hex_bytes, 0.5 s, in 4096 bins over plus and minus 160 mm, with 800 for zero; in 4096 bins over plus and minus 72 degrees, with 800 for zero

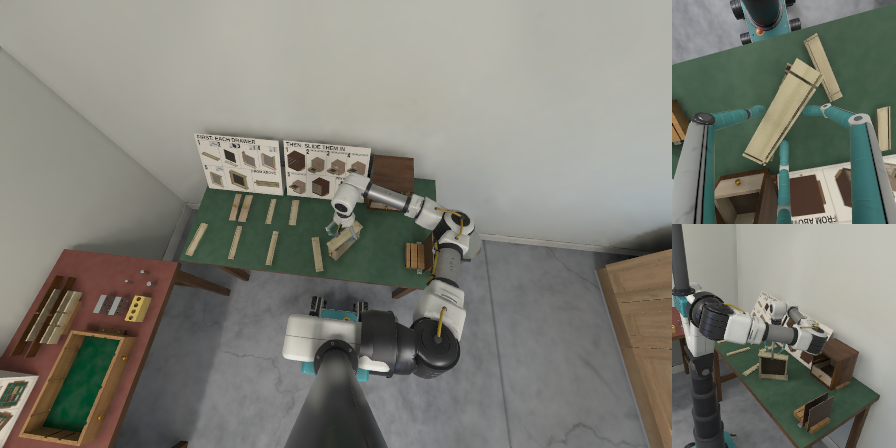R 30 1015 394, 1 100 -4, -65 3 76, 64, tips 0 -39 200, 33 19 199, -33 19 199. Base. Camera 1182, 0 92 40, 100 0 0

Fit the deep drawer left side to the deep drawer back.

8097E7613800800800A21800800800800800800800800800800800800
